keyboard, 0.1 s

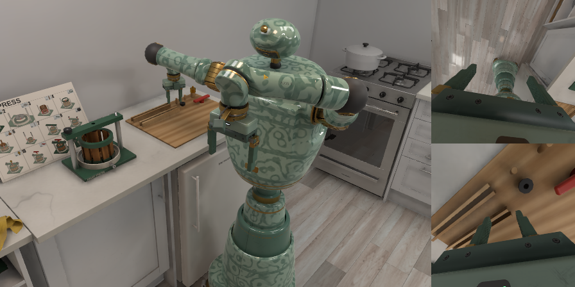R -205 821 1784, -1 100 1, 90 1 43, 54. L 49 513 775, 0 100 0, -79 0 61, 110. Base. Camera 894, 1 52 85, 100 -2 0

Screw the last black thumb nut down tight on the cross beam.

R> a1 s1 L> a1 s1 B -6 -1 0.0
